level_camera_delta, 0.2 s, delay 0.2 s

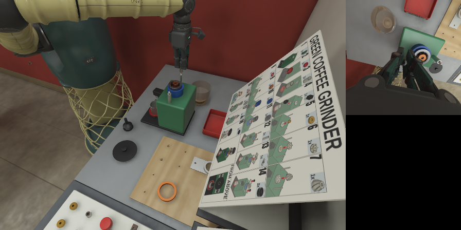R 28 430 675, 0 100 0, -39 0 -92, 9. Camera 1491, -1 75 66, 100 2 0

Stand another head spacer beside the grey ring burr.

R500510501500500500491
